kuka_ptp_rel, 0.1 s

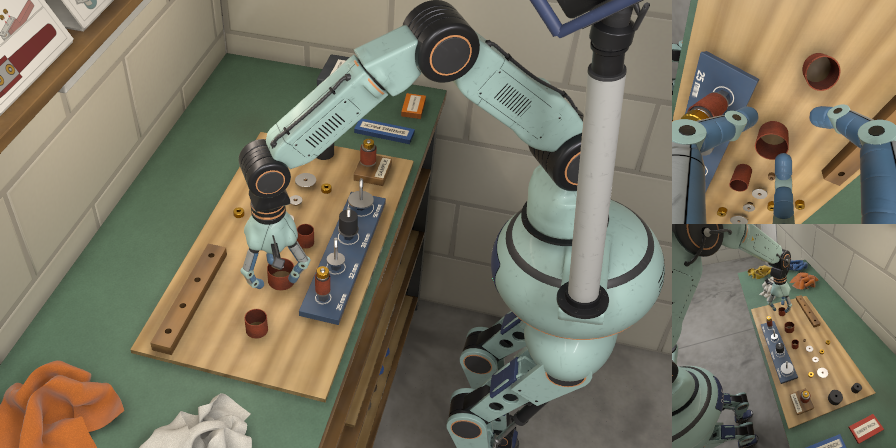R joints -32 34 88 -5 53 37, 459 290 119, -1 -1 -100, 100 -3 -1, 54, tips 0 -35 146, 30 18 146, -30 17 146. Torso joints 287. Base. Camera 49 1290 1268, 20 -69 -69, -96 -28 0

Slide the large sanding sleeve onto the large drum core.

PTP_REL {A1 -0.90, A2 2.57, A3 -3.60, A4 -0.02, A5 1.09, A6 0.83}
GRIP(54.0)
